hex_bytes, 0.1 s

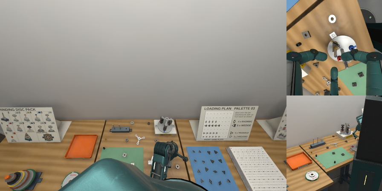R 152 772 198, 0 100 0, -88 0 -48, 37, tips 0 -27 136, 23 13 136, -23 14 136. Base. Head 50 46. Camera 1729, 0 72 69, 100 0 0

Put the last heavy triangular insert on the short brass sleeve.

6E77D680B7FC8148AEBF2800800800800800800800800800800800800800800
